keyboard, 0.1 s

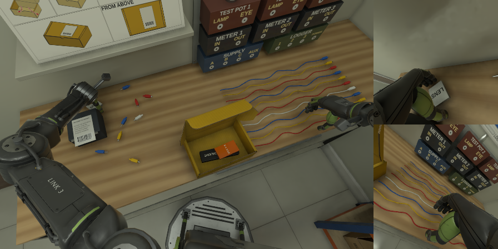R 455 617 314, 1 100 0, -27 1 96, 57, tips 15 10 124, 21 83 125, 4 83 125, -12 84 122, -28 86 109. L -428 725 443, -1 100 0, 81 0 -59, 77, tips 15 0 124, 21 -92 125, 4 -93 125, -12 -93 122, -28 -94 107. Base. Camera 1539, -1 90 43, 100 1 0

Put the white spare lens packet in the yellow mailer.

R> x1 L> r2 x10 thumb 1 -2 1 index 0 1 0 middle -1 1 1 little 0 1 0
